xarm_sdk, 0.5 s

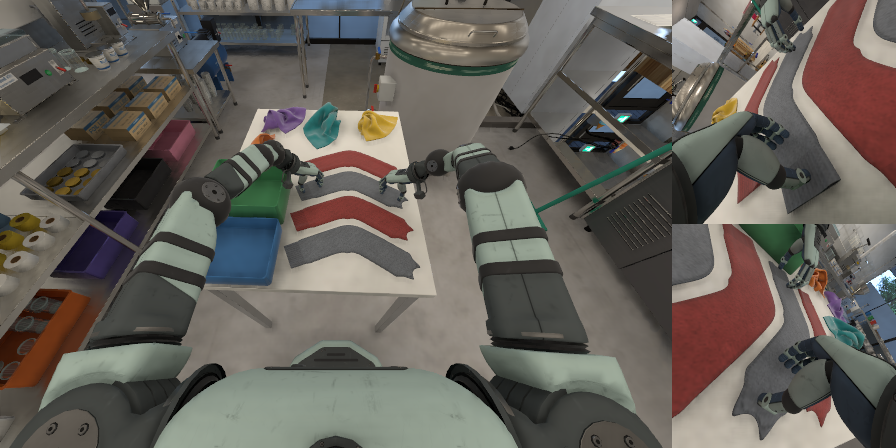R 639 -189 827, -1 -1 -100, 57 82 -1, 50, tips 13 8 104, 18 71 106, 3 71 105, -10 71 102. L 676 86 824, 0 -1 -100, -49 87 0, 50, tips 13 -8 105, 18 -71 106, 3 -71 105, -10 -71 102. Base. Head 0 56. Camera 128 0 1411, 56 0 -83, 0 -100 0
right.set_servo_cartesian([638.5, -189.0, 827.0, -179.5, 0.0, 145.6])
right.set_gripper_position(529)
right.move_thumb(12.6, 7.9, 104.3)
right.move_index(17.6, 70.5, 105.6)
right.move_middle(3.4, 70.9, 105.3)
right.move_ring(-10.4, 71.3, 102.2)
left.set_servo_cartesian([675.8, 86.2, 824.1, -179.8, -0.4, -150.6])
left.set_gripper_position(528)
left.move_thumb(12.6, -8.0, 104.5)
left.move_index(17.6, -70.6, 105.6)
left.move_middle(3.5, -70.8, 105.3)
left.move_ring(-10.4, -71.0, 102.1)
base.move(0.0, 0.0, 0.0)
head.move(0.0, 56.0)

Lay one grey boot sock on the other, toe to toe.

right.set_servo_cartesian([639.3, -189.6, 820.0, -179.5, -0.1, 146.0])
right.set_gripper_position(531)
right.move_thumb(12.7, 8.4, 104.2)
right.move_index(17.6, 70.4, 105.6)
right.move_middle(3.4, 71.5, 105.3)
right.move_ring(-10.4, 71.6, 102.2)
left.set_servo_cartesian([676.0, 86.6, 816.7, -179.8, -0.4, -150.6])
left.move_thumb(12.4, -8.3, 104.7)
left.move_index(17.6, -70.8, 105.3)
left.move_middle(3.5, -71.4, 105.3)
left.move_ring(-10.5, -70.7, 102.1)
base.move(-0.1, -0.2, 0.0)
